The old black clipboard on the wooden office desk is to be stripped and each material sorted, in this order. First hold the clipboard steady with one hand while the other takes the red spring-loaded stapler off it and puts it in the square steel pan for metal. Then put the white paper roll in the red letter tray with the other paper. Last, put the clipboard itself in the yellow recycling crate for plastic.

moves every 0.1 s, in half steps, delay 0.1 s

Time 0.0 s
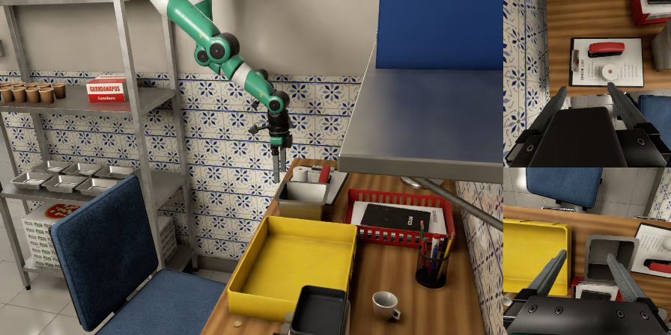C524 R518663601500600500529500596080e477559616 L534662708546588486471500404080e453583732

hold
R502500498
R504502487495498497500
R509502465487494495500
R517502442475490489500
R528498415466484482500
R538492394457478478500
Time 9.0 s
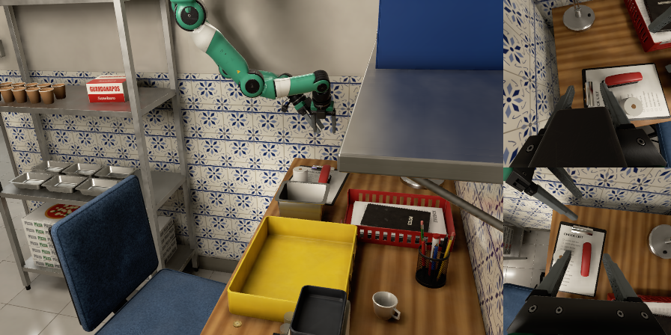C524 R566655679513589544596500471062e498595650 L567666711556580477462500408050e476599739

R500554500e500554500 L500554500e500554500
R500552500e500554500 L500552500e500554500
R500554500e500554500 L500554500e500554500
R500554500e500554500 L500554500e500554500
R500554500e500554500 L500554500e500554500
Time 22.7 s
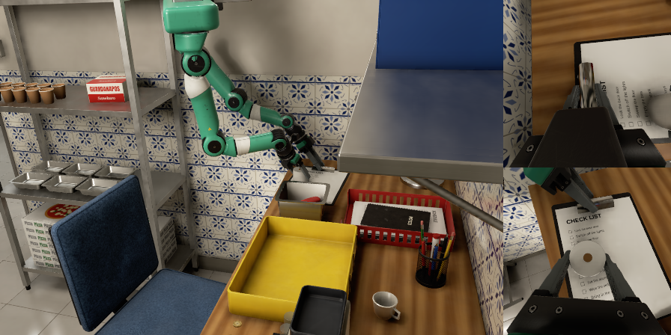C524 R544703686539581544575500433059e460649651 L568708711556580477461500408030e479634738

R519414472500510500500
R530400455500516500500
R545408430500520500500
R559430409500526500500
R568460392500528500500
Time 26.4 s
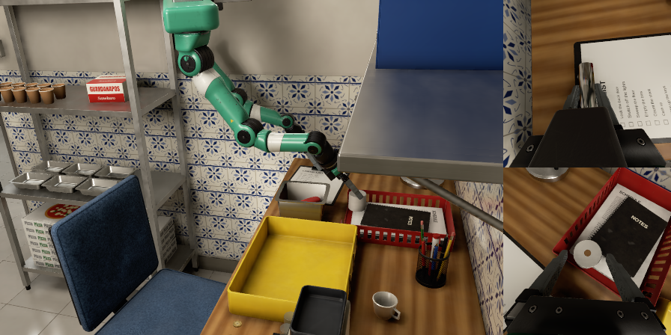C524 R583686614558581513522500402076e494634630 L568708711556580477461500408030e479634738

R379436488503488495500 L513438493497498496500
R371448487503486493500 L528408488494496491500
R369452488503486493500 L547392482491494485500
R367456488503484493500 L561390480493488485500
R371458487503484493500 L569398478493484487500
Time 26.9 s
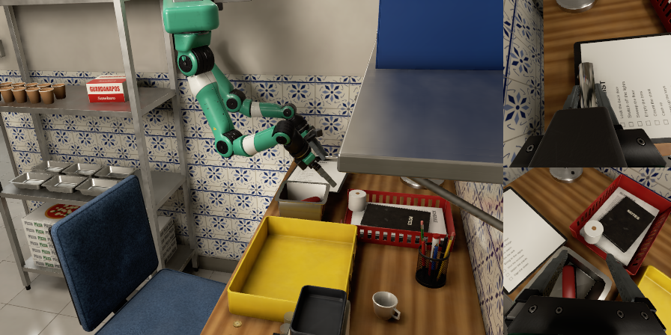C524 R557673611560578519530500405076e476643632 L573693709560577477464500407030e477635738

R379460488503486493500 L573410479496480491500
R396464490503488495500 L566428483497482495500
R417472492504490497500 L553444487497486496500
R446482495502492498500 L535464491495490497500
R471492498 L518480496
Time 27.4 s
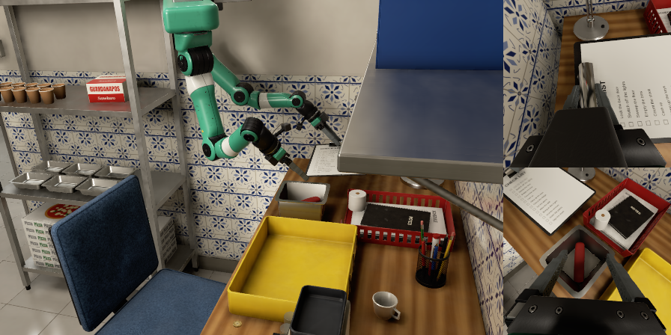C524 R535665608562575525538500407076e464647633 L586677706567573484476501403030e486627733

L506492499498498498500
hold
hold
hold
L500500498496500501500
hold
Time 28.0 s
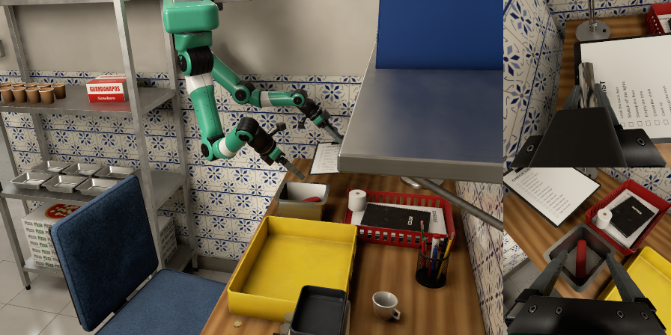C524 R532664608561574526539500408076e463647633 L588675705568572485477501403030e488625732

B499498500
B497493499
B494487498
B491479497
B488472496
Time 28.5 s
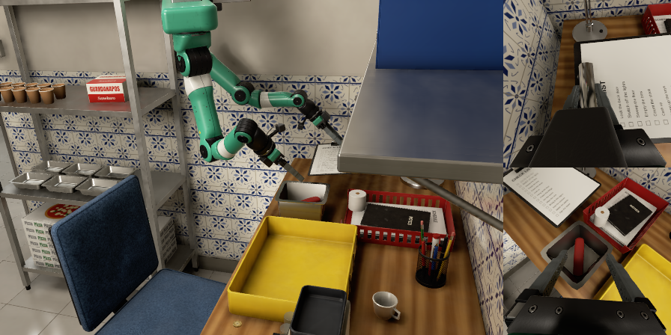C524 R531664604562574526539500408076e462647630 L587675701567572484477500403030e487625729

B485465495
B482459495
B478454494
B476449493
B474445493
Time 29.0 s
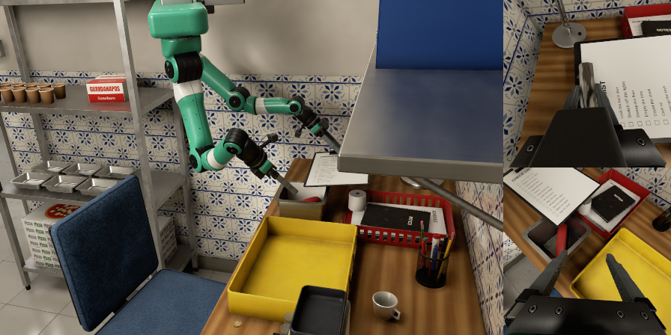C524 R524664580562574525537500407076e456647610 L581675676567572482475500403030e483625708

B472441493
B471438492
B471436491
B471434491
B471434491
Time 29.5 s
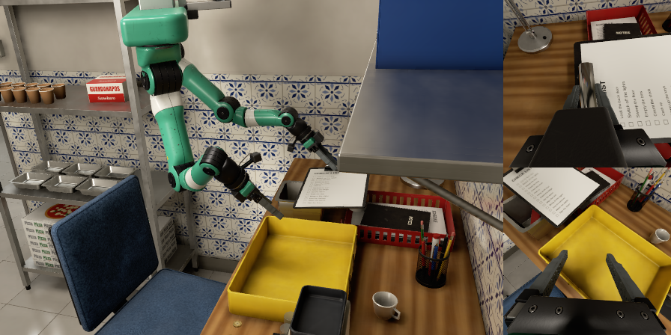C524 R510664543563574523534500406076e444647575 L571675637566572480472500404030e473625673

B471434491
B471435492
B472437492
B474440492
B475443492
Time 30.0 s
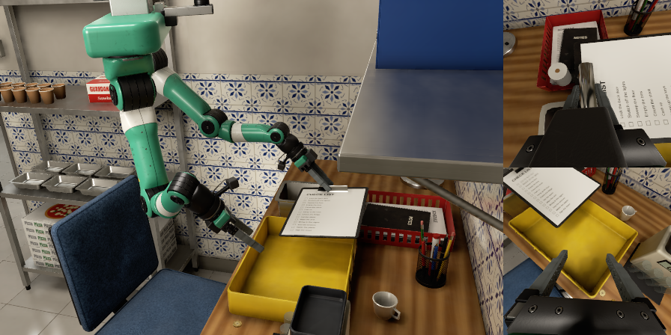C524 R496664504563574521531500405076e430647538 L559675596566572478469500405030e463625635

B477448493
B479453494
B482458495
B484464495
B487470496
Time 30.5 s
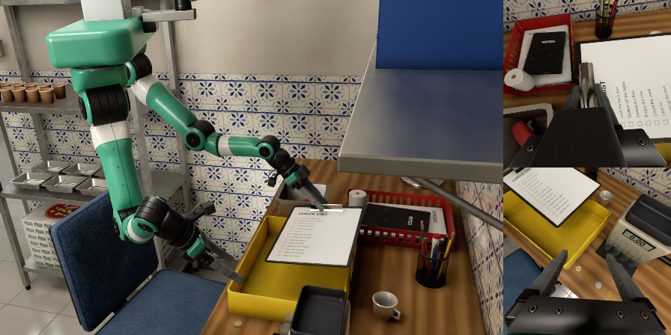C524 R484664475564574519529500404076e419647510 L550675565565572477467500406030e454625605

B490477497
B493484498
B497492499
hold
hold
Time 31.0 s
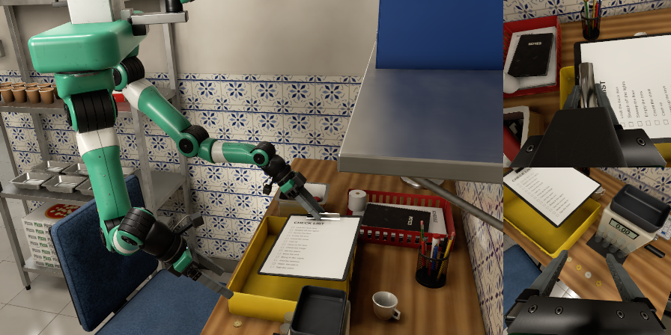C524 R480664465564574519528500404076e414647498 L546675555565572476466500406030e450625593

hold
hold
hold
hold
L484510509498498498500
L465524519497494496500
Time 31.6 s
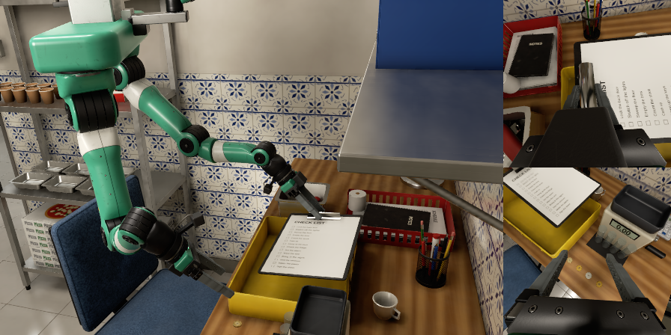C524 R480664466564574519528500404076e414647498 L546675555565572476466500406030e450625594

L445546529498492498500
L435566531498490502500
L444590526502494512500
L456606517504496522500
L467604511504500522500
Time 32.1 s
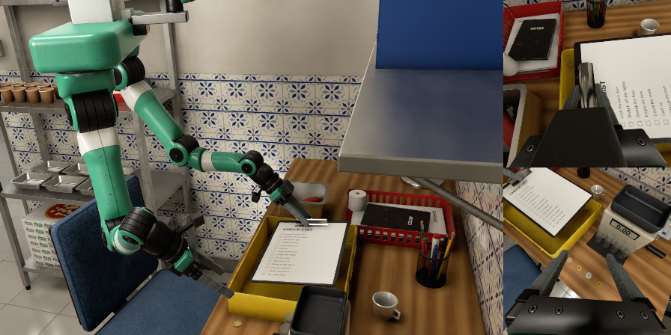C524 R480665466564575519528500404076e414647498 L536685560566573480471500404030e441634597

L475588507503500516500
L477566507
L483548506499500504500
L488532502
L492522502
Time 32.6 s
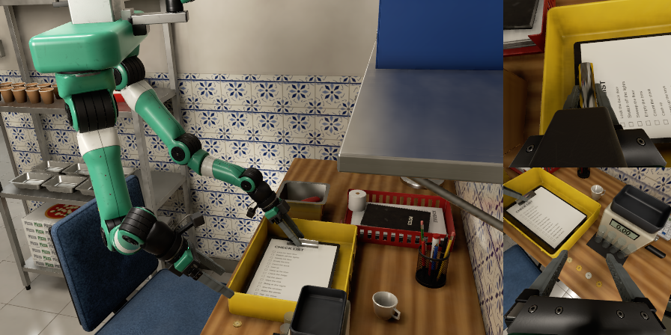C524 R480664466564574519528500404076e414647498 L531703562558580483471500404030e443633596

L494514501
L498506500
hold
hold
hold
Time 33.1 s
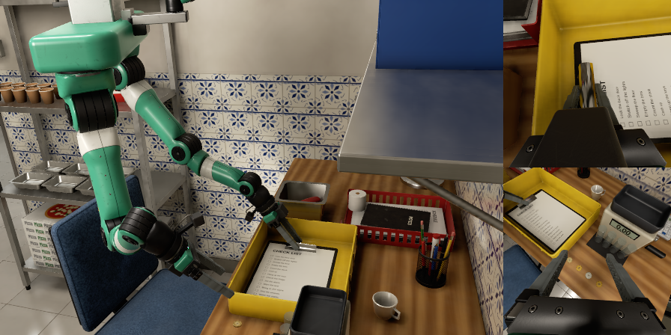C524 R480664466564574519528500404076e414647498 L530706563558580482471500404030e443632596

hold
L500500498500500500518
hold
hold
hold
L500496502
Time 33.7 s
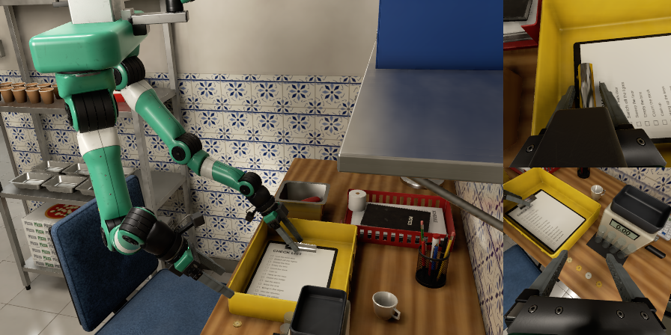C524 R480664466564574519528500404076e414647498 L530706562558580483471500404048e443632596

L500476500499500496500
L500448500498500492522
L494416501497500484500
L489392504493500477500
L481384506492500469500
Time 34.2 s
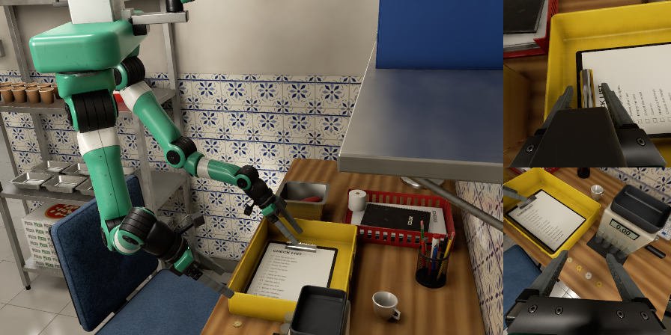C524 R480664465564574519528500404076e414647498 L530697563562576482471500404063e438636598

L477390507489500467500
L479410506492500471500
L485434505493500477500
L491460504
L496482501
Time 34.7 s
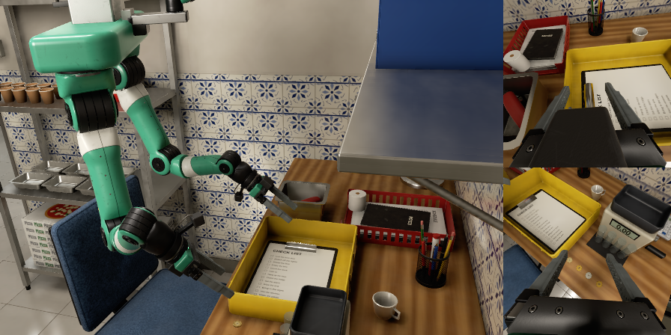C524 R480664466564574519528500404076e414647498 L525678564575562478471500404070e425644603

hold
hold
hold
hold
hold
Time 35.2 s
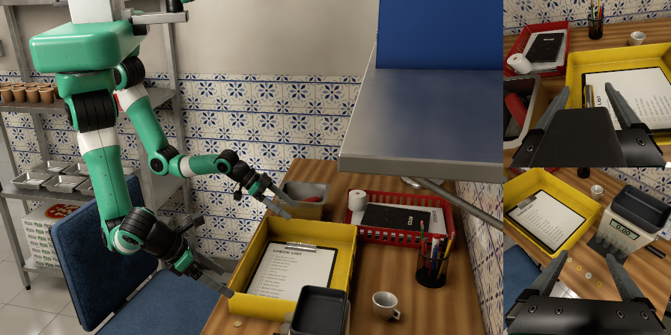C524 R480664466564574519528500404076e414647498 L525676564576560477471500404070e423645604

hold
hold
hold
hold
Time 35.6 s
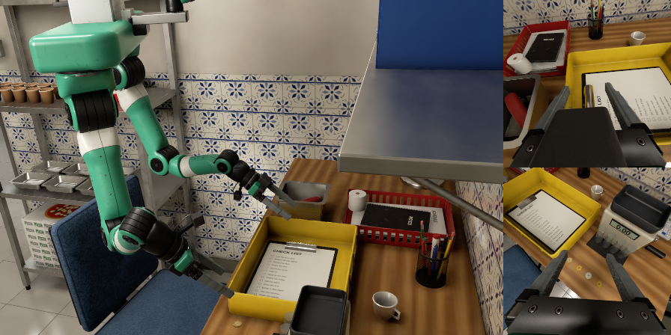C524 R480664466564574519528500404076e414647498 L525676564576560477471500404070e423645604

hold
hold
hold
hold
hold
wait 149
done
